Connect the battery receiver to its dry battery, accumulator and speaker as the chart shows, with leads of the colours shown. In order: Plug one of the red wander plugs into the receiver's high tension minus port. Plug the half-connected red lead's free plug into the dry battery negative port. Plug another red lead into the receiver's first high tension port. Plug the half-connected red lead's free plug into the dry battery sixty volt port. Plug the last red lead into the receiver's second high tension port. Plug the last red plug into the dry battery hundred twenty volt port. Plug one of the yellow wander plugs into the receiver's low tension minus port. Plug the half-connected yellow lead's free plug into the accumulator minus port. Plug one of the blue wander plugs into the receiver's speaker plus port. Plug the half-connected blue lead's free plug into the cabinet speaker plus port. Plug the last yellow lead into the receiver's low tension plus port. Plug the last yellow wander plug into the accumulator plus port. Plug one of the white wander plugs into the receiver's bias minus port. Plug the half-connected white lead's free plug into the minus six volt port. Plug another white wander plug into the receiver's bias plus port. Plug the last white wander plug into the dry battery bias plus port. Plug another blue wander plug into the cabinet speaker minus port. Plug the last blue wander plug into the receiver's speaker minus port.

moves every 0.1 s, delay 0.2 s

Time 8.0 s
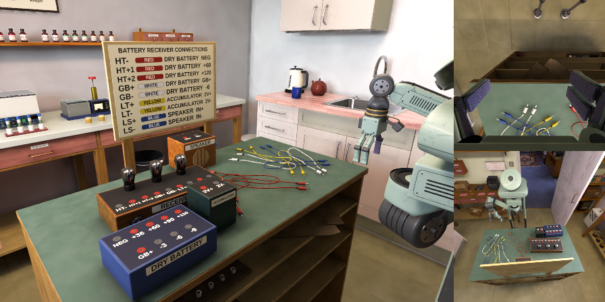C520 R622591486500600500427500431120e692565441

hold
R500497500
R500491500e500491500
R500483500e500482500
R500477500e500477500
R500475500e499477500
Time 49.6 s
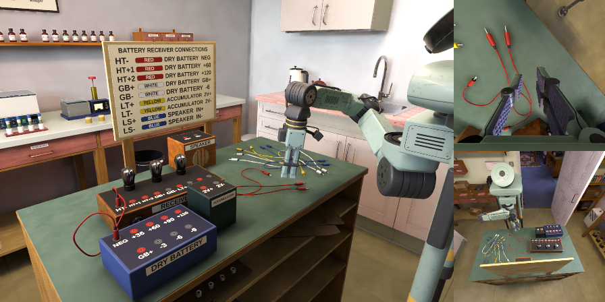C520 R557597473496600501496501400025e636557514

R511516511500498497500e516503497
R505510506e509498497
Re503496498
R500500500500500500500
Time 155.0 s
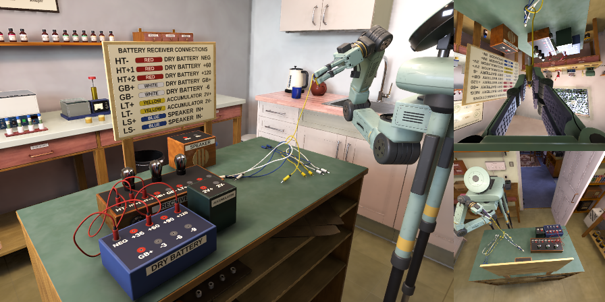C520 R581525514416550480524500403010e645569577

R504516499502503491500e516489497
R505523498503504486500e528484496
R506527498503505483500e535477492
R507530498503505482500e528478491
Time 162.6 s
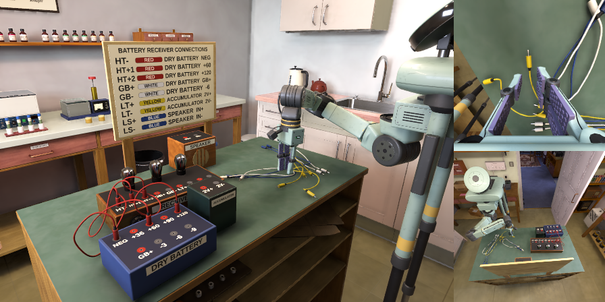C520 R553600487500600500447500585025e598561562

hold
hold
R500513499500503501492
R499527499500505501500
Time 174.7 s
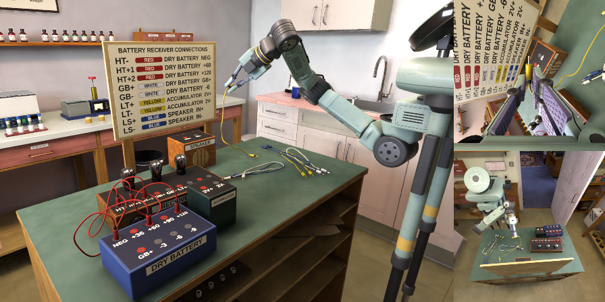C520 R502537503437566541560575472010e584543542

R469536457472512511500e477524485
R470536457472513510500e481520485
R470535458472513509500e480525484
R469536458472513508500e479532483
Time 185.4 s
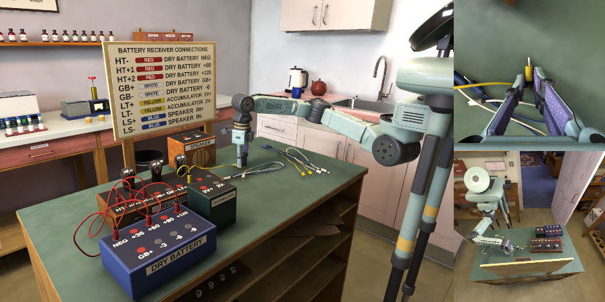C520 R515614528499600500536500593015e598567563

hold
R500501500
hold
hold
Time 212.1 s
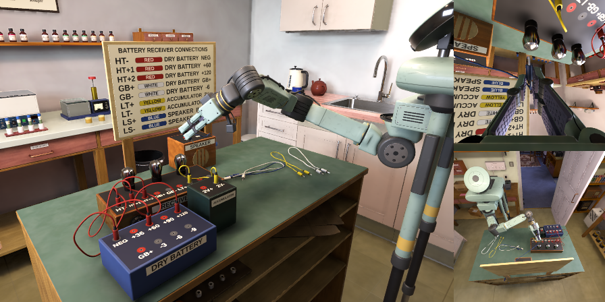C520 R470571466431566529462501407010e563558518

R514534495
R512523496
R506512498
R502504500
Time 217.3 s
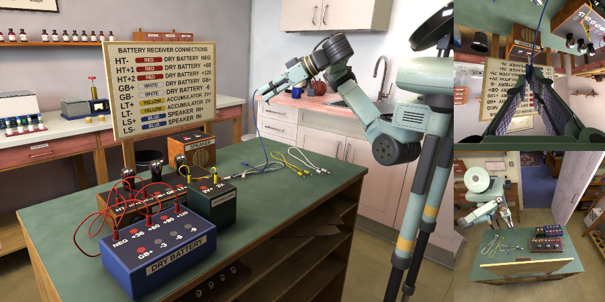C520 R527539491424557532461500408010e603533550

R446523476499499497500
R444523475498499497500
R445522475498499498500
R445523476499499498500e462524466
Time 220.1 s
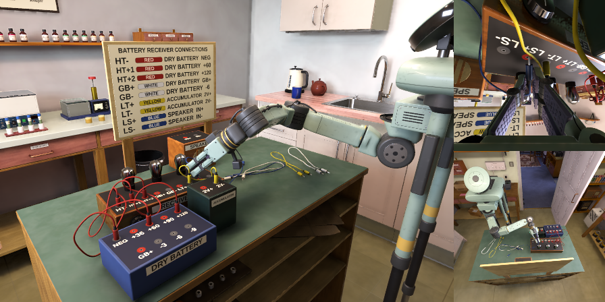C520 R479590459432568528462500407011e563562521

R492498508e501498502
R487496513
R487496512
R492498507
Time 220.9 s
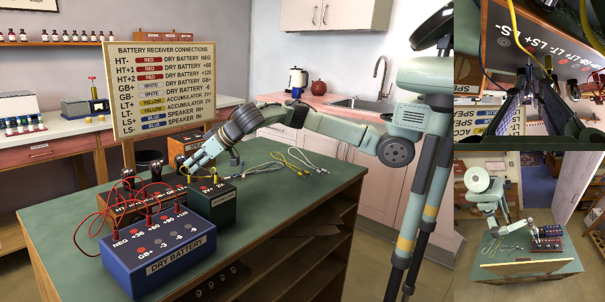C520 R475588463432568528462500408011e564561522

R506505495
R513504489
R517500485
R517496484e499493493
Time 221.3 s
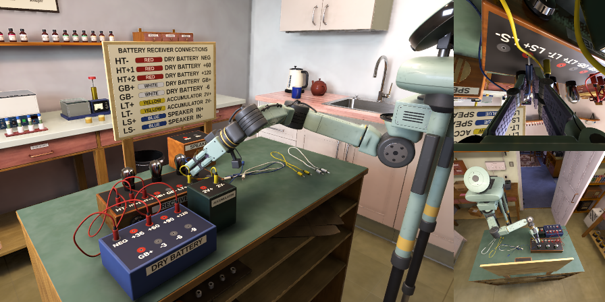C520 R478590461432568528462500408011e564562522

R513494488
R501496499
R488498511
R480501518
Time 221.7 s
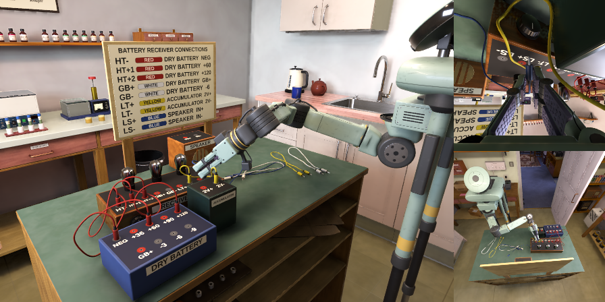C520 R482588457432568528462500408011e563560520

R480502518
R487502512
hold
hold
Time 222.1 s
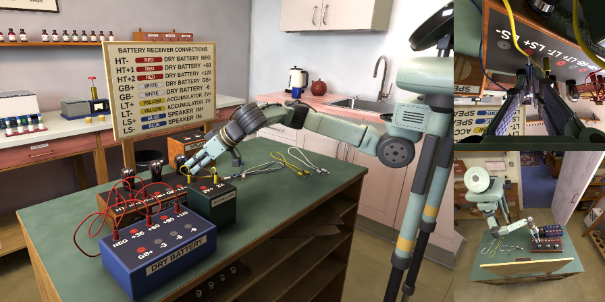C520 R475588463432568528462500408011e564562522

hold
R503500499503500508500e502497503
R505500498507500515500
R506501497508500518500
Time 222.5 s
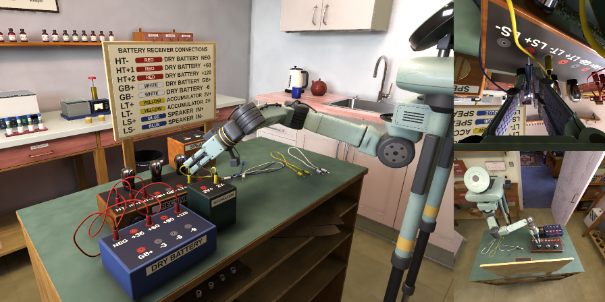C520 R476588463427561530462500408011e564561523

R505502498507500516500
R503503499504500510500e501498501
R502504499
R503504499
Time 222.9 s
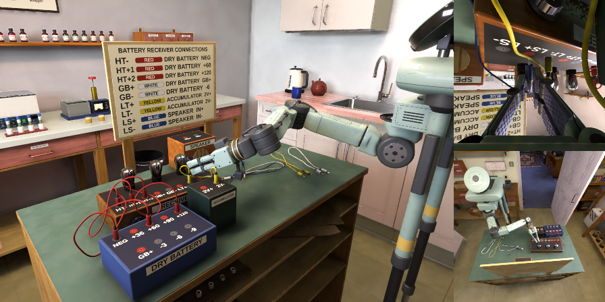C520 R478589462417544534462500407011e565561524

R503504498
R502505499
R500503500
hold
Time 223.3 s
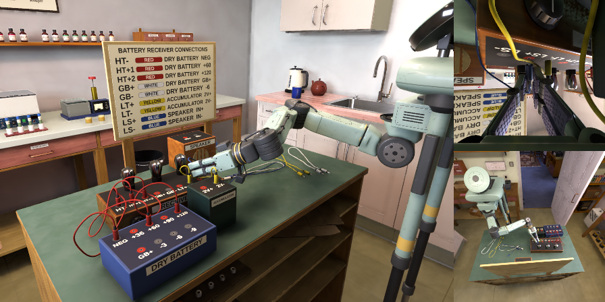C520 R478590462417543534462500408011e565561524

hold
R502502499
R504501498499500498500
R506500498497500493500
R505500498495500488500
R503501499494500484505
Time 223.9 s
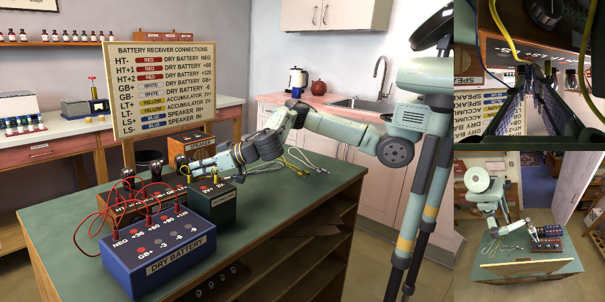C520 R479590462417545534462500408011e565561524

R502501499493500481500e499497496
R502501499492499479500
R501501500492499480500
R499502501492500480500
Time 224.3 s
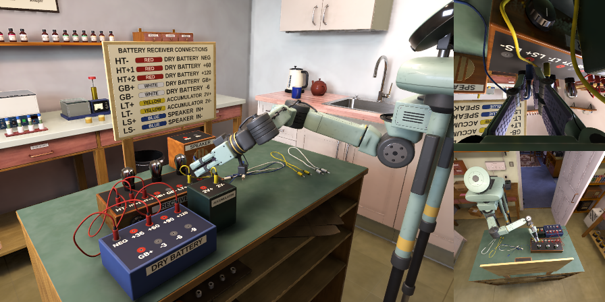C520 R480590461431566529462500408011e564561522

R498503501492500480490
R498506501495500488500
R499510500498500495500
R499509500
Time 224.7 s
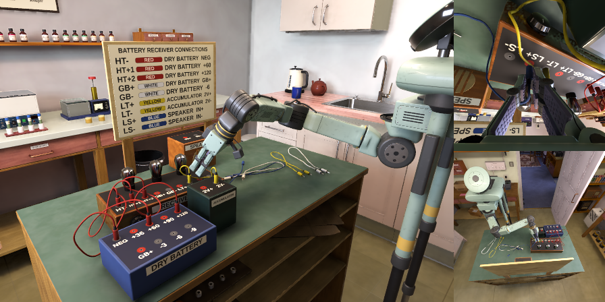C520 R480590462453586519462500407011e562562518

R500507500
hold
hold
R499503500499500497506
R499500500499500497510
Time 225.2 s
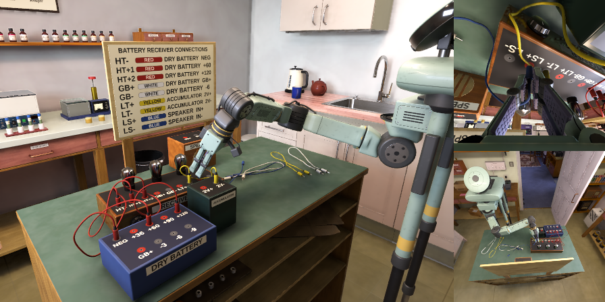C520 R480590462454587519462500407010e562563518

R500500500499500498507
hold
hold
hold
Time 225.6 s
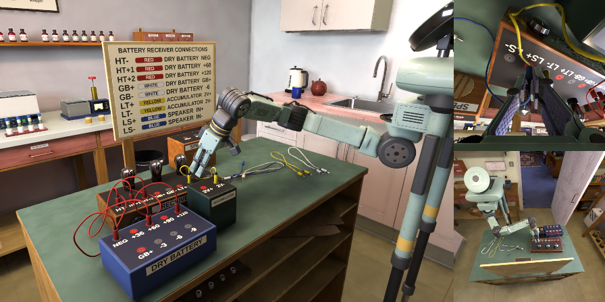C520 R479591462456588518462500408010e562563517

R500499500
R500500500500500499500
R502503499498500494500
R503506498496500489500
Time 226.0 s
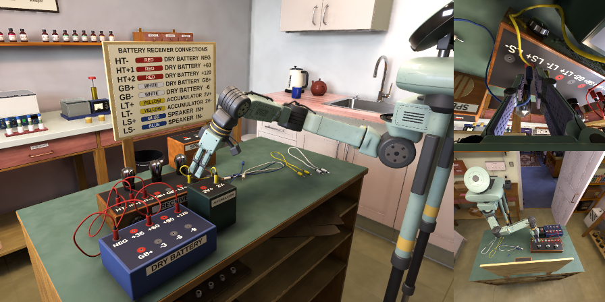C520 R479590462456588518462500407017e562563517

R502507499494500487500e496500489
R501507500494500486500
R500505500495500488500
R501504499496500490500
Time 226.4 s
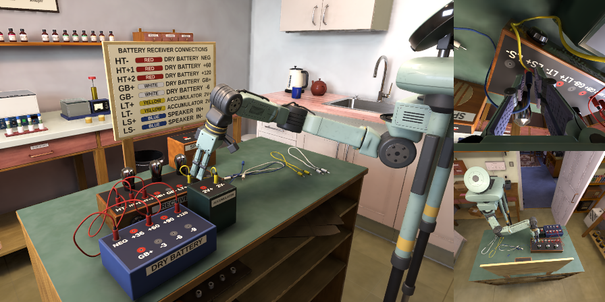C520 R480593461474596511462500407017e560563512

R504502499498500494500
R506501498
R506500498
R505499498
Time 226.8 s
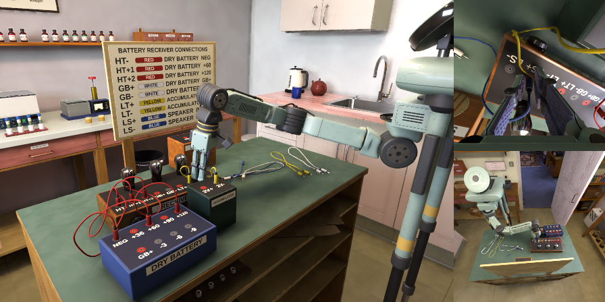C520 R482594461484598507462500407017e559564509

R504495498501500503500
R502492499503500508500
R498492501505500512500
R494494502506500515500
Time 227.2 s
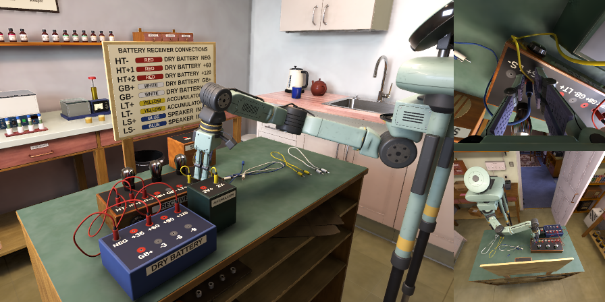C520 R484592460478597509462500407017e560563512

R491496504506500515500
R489497505505500513500e504495509
R493499503503500507500
R498499501
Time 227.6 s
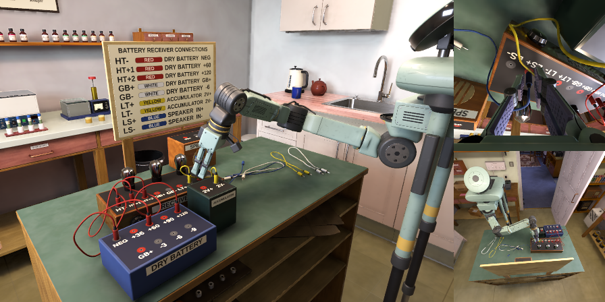C520 R481591461460590516462500407017e562562517

hold
R500500500500500500500
R500500500500500501482
R500500500501500502500
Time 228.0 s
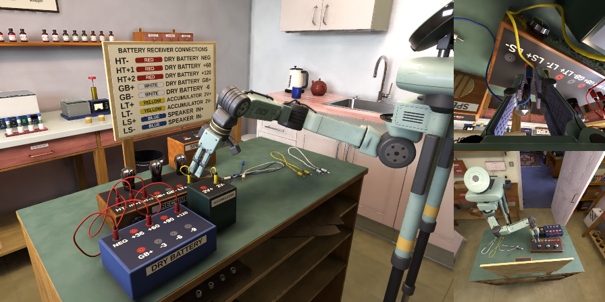C520 R479590462456588518462500407017e562562517

R500500500501500503500
hold
hold
hold
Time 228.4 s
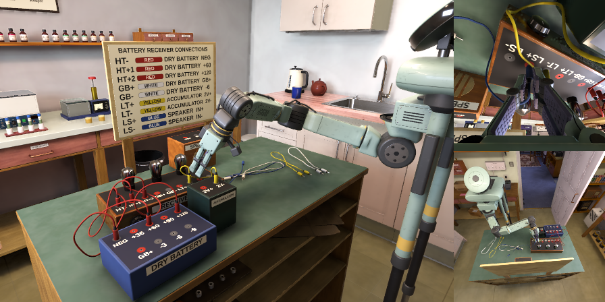C520 R479590462454587519462500407011e562562518

hold
R500507500500500499500
R499514500499500498500
R499518500499500497500
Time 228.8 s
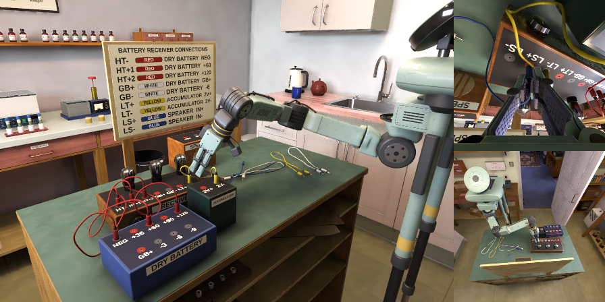C520 R479590462454587519462500407010e562562518

R499520500
R499516500
hold
R499516501
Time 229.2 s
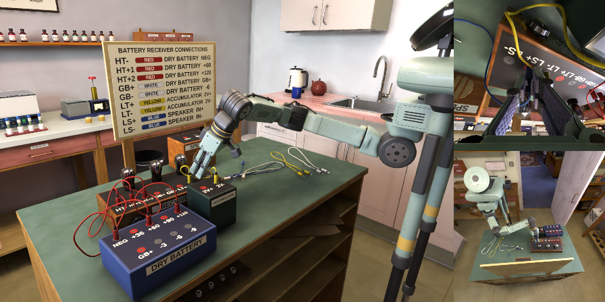C520 R480592462454587518462500408010e562563518

R499516501500500497500
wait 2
R499510500500500499500
R499505500501500500505
R499501500
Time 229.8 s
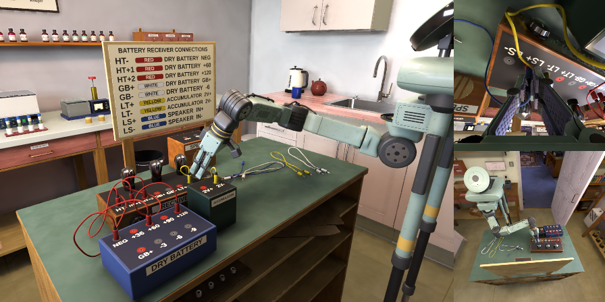C520 R480592462454587518462500408010e562563518

R499499500
R500498500
R500498500500500501500
hold
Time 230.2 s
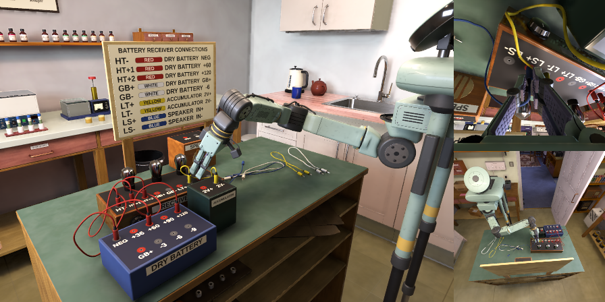C520 R480592461455587519462500408011e562563518

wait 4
R500497500
hold
hold
R500497500500500501510
R500497500500500501508
R500497500
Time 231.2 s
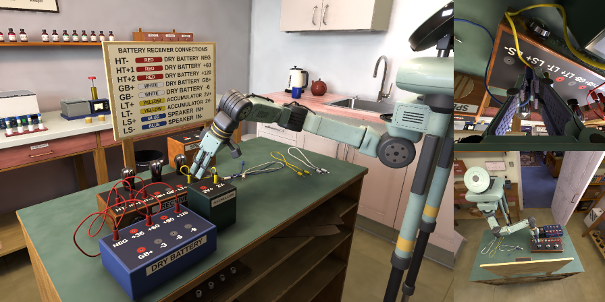C520 R479592461454587519462500407012e562563518

hold
hold
hold
R508491497500500500506e501492499
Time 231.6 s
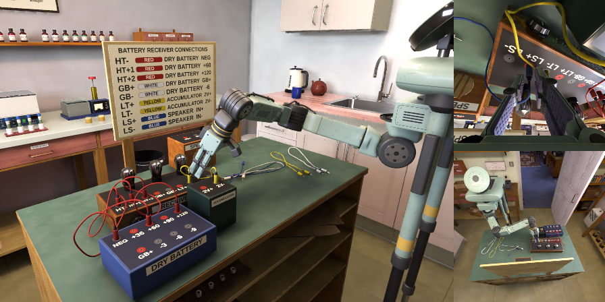C520 R479591461454587519462500407019e562563518

R516481494e503487500
R525469490e505482500
R529462488e505479497
R526451489502497498500e506473491
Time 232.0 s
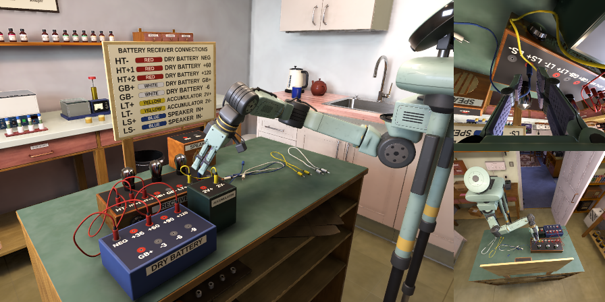C520 R486583459453586519462500408025e563558518

R520447494504492495500e507470487
R515460510507482491500
R513478528509473487500
R513504544509469485500
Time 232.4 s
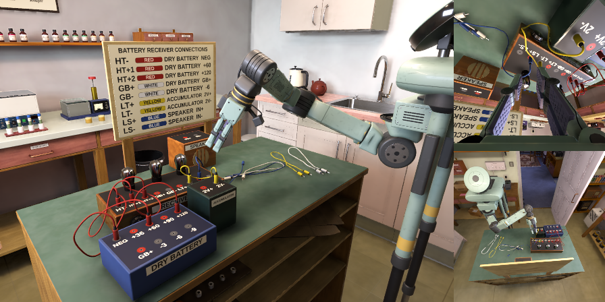C520 R496562460458589517482510402025e567547516

R515522553509468486500e519508546
R516530554508468487500e525508549
R517532554507468487500e527508546
R516534553506468487500e528510542
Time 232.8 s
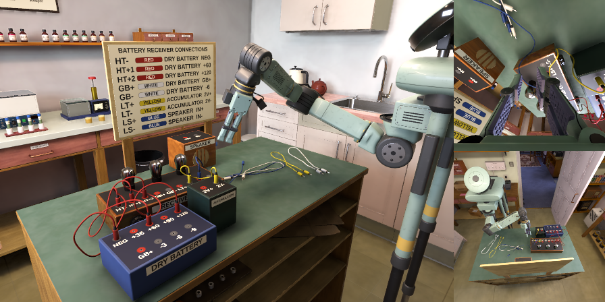C520 R503571482470595512532521408025e575550534

R516536554505467488500e527516539
R516535551503467488500e529513534
R516535552503467488500e529511530
R517535553502466489500e528509526
